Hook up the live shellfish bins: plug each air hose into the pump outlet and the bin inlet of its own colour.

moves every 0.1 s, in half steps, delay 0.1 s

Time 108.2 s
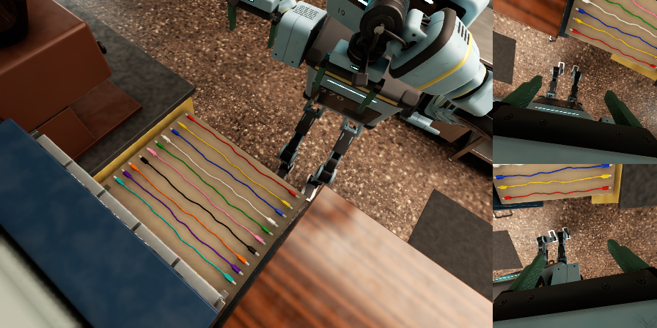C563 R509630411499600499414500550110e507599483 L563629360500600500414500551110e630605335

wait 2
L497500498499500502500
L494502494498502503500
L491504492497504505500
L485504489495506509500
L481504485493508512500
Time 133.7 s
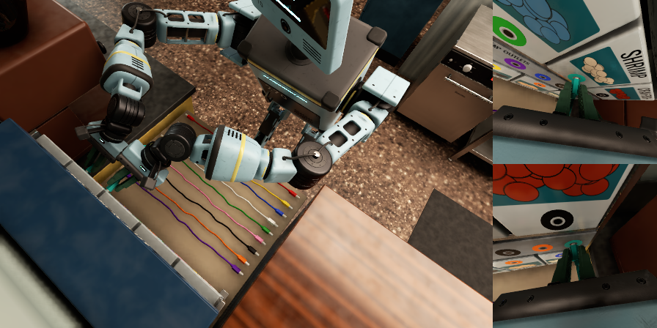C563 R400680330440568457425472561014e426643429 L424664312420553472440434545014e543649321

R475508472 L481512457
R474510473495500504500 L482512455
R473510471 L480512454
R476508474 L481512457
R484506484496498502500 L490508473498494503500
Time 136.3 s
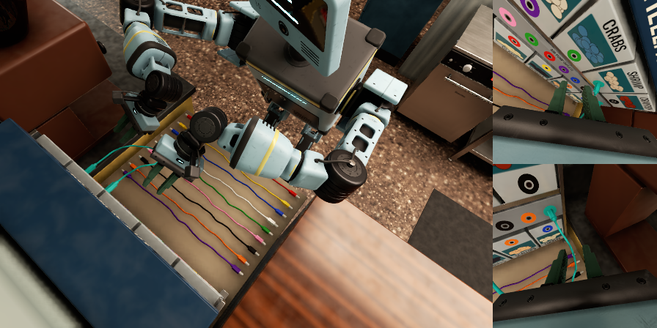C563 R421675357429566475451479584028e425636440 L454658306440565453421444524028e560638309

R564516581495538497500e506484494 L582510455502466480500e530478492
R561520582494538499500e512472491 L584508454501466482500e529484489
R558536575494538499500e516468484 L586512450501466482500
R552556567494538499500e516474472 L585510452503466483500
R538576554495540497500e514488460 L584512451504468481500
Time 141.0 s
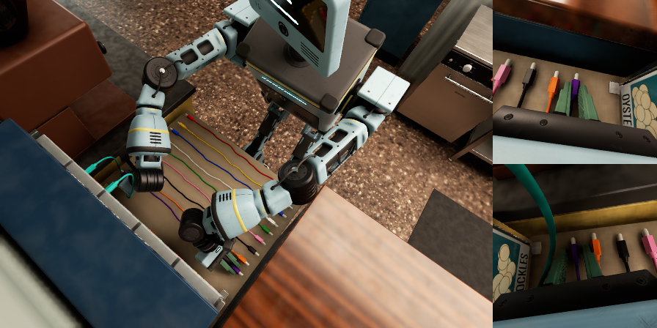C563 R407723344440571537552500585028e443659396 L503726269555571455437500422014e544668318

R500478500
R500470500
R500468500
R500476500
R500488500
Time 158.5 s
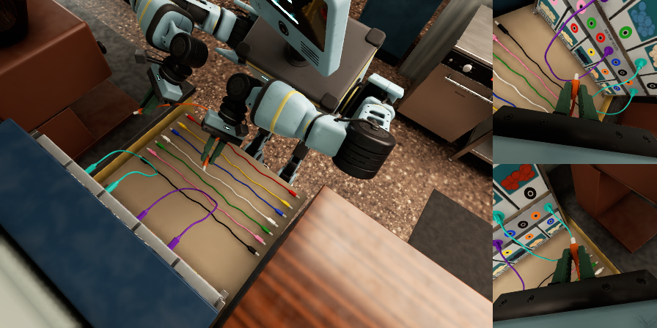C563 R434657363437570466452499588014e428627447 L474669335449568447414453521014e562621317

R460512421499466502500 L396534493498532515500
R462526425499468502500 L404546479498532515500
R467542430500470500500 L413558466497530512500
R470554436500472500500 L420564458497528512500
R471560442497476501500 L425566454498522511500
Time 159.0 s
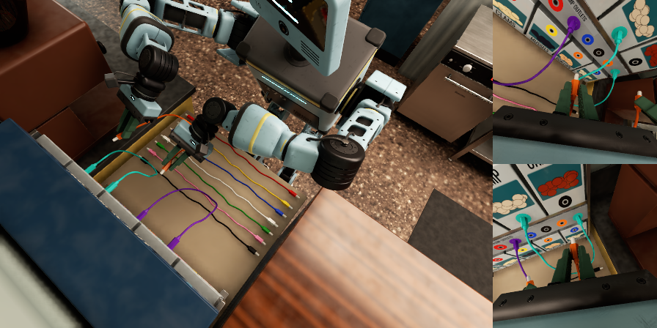C563 R424663343449570450429498570014e425635442 L448679331428559463430444545014e554637314

R469562445497482501500 L428566454500514507500
R471560451500490500500e498522471 L434562455501508503500e467550518
R474554457 L443558458
R480540467500498500500 L459544467
R486528480 L475532476
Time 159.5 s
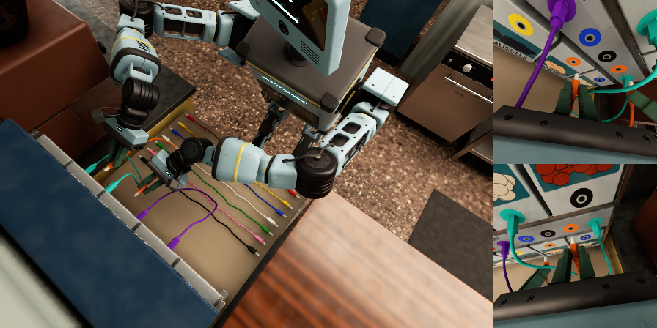C563 R416678330455570444421498561014e425642435 L430695319423556470438441551014e546650317

R493514492 L486516488
R499504497
hold
R500500500 L501500498
hold
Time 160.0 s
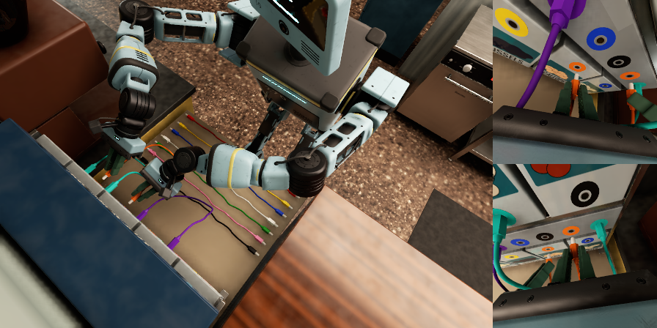C563 R415680328455570444421498561014e425643434 L428698317423556470438441551014e545652318

hold
hold
hold
hold
hold
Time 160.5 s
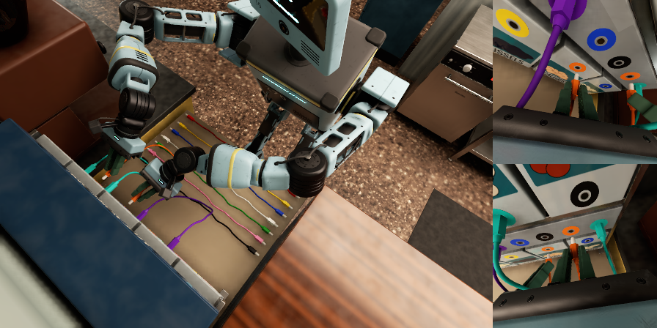C563 R415681328455570444421498561014e425643434 L428698317423556470438441551014e545652318

R499500495 L496500495
R494500490 L494500490
R492500486 L493500489
R492500486 L492500491
R493500489 L492500491
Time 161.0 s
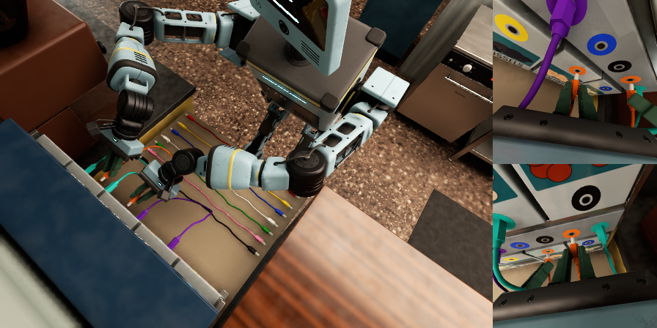C563 R413681325455570444421498561014e425643432 L426697315423556470438441551014e544652319

R490500490 L492500491
R487500486 L490502485500498500500
R485502482 L487502479
R478504478496500502500 L483504469497498501500
R474506473 L481508461497496501500
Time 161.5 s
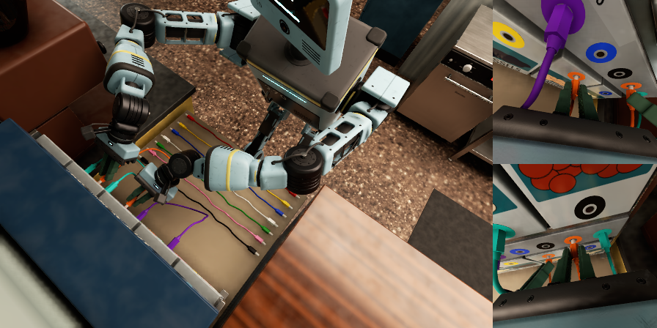C563 R411680323455570444421498561014e426644430 L424697312423556470437441550014e542654321

R474506473 L481508461
R470508471 L478508457
R470508469495502504500 L479508453496496502500
R470508471 L480508454495494501500
L482508455
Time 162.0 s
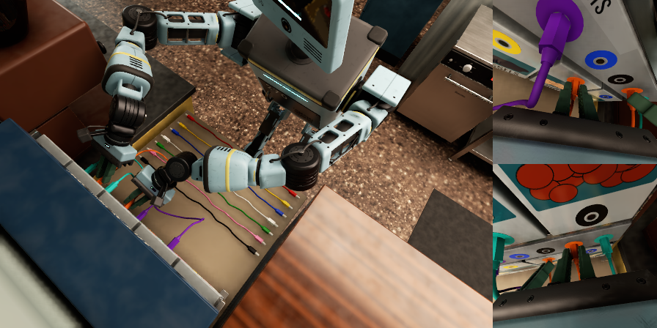C563 R410680322455571445421498561014e426644427 L423698311423556470437441551014e541655322

R474508473 L483508458
R484506484 L490504473496496502500
R494502494496500502500 L496500491499500502500
R498500499497500501500 L501500498
R502500501 L502498504
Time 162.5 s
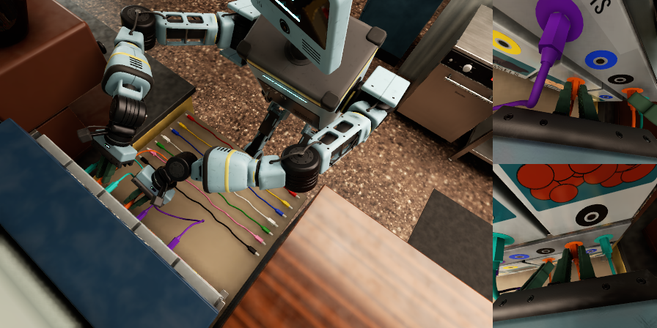C563 R410680322455570445421498561014e426644429 L423698311423556470437441551014e542654320

R502498501 L502498504500500500500
hold
hold
hold
hold
R503498502500500500514 L502498504500500500514
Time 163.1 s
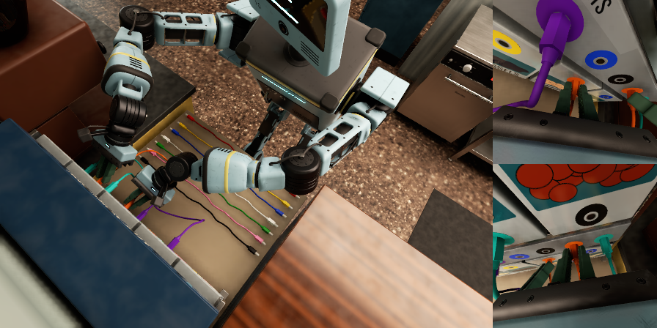C563 R410680322455570444421498561014e426644429 L423698311423556469437441551014e542654320

hold
hold
hold
R502498504 L504496505
R508488509 L515486511
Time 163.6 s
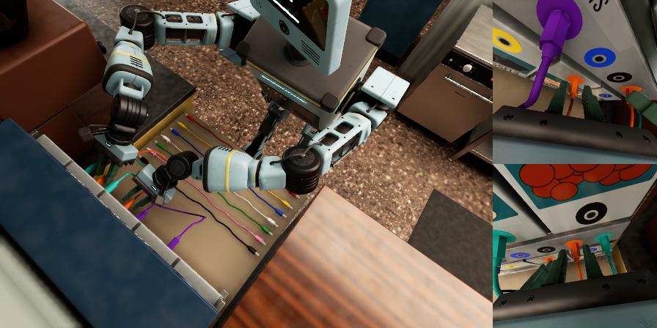C563 R411680322455570444421498561028e426643430 L424697312423556469437441551028e542653320

R519468523 L532470525
R530450536 L549452540
R538440547e500464539 L562438549
R542434552 L569434553e547436479
R542434554501504498500 L570432554501498498500
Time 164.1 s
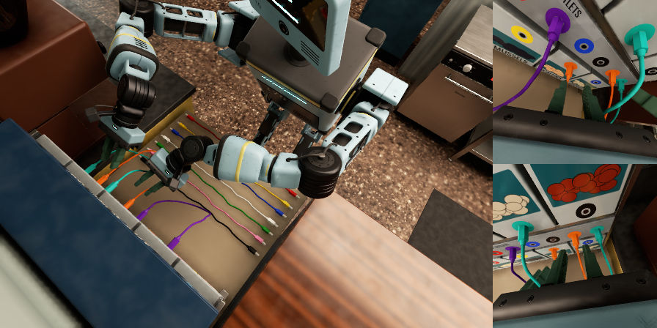C563 R419667332455569444421498561028e426636438 L437684323423556470437441551028e552641314

R543438557501512498500 L570432554502494497500
R542450563500520500500 L578438549501486494500
R544466572502528501500 L590448540502478489500
R542484580503532499500 L600464523503470488500
R541500586501536498500e509476521 L607484502502466485500e535448507
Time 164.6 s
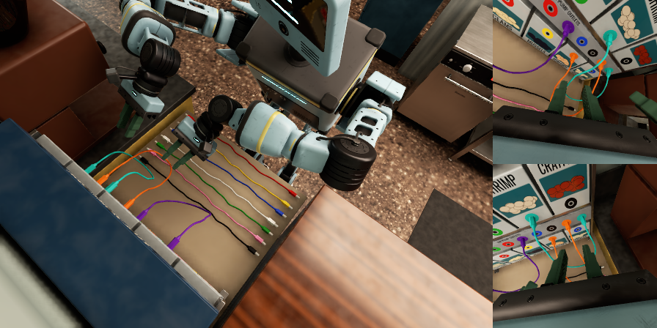C563 R430656351445570454435499576028e427629445 L460669334432561459427445540028e562626314

R538514586501536498500e507480520 L612500486503464483500
R536520585501536498500 L612510477503462483500
R534534582503538499500 L613514473503462483500
R530548575502538501500 L613516473504464481500
R522564561502536501500 L613520473504464481500
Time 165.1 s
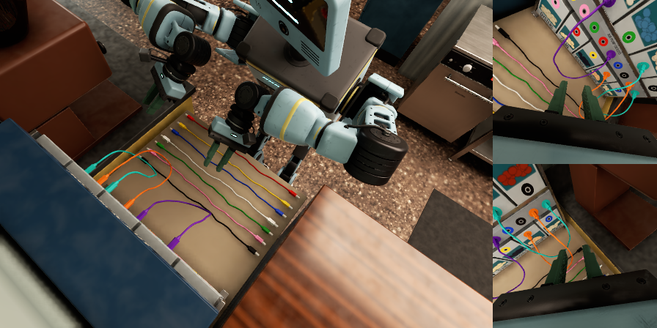C563 R440663373433570474463499593028e428626448 L490671329458570443411456512028e573618312

R513580545501536498500e496512470 L609526471501462482500e536488493
R507592532501538498500 L602540471501462482500e526496492
R504594521503536499500e502516448 L593558471504462481500e512512486
R501596514503536499500e507508444 L581576471504464481500e500526484
R500596512500536500500e512502442 L569586473503464483500e487536483
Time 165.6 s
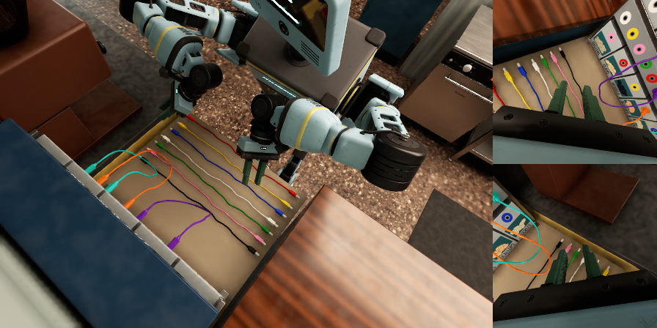C563 R441687381429570498496499600028e428630437 L516684321490576436406471480028e579620309

R499594513500536500500e509518445 L559592474503464483500e478544483
R498594515500536500500e500540447 L556596475501464482500e475550483
R492592507500536500500e497552452 L551596472501464482500e476556482
R483586490500536500500 L547594467503464483500e484560479
R470570469500534500500 L531584453503466483500e484558484
